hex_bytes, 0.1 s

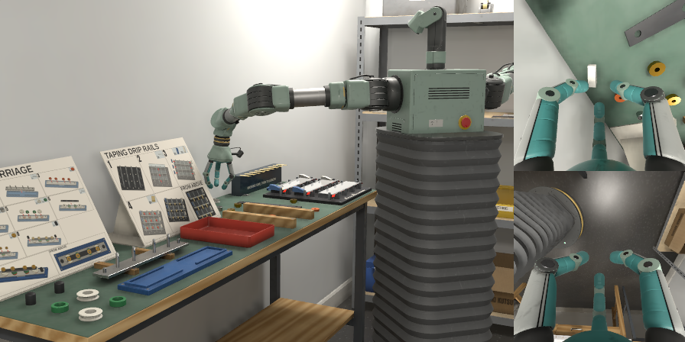R 759 387 2721, 2 100 -6, 86 2 51, 37, tips 0 -27 146, 23 14 147, -23 13 146. L -147 446 2454, -12 99 4, 92 12 -38, 38, tips 0 27 146, 23 -14 146, -23 -13 146. Base. Camera 505, 0 16 99, 100 0 0

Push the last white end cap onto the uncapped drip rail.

800800800800800800BCB8008008008008008008008008007F97FA800800800800BBB800800800800800800800800800800800800
